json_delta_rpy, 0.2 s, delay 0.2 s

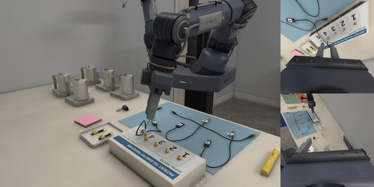R 388 -205 471, 68 43 -59, 71 -58 40, 110. L 689 241 123, 17 -18 -97, 72 70 -1, 21. Camera 1085 553 346, -72 -62 -32, -65 76 -4

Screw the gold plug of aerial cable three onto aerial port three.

{"left": {"position": {"x": -21.9, "y": 13.3, "z": 4.3}, "rotation": {"roll": 2.5, "pitch": 5.2, "yaw": 12.9}}}
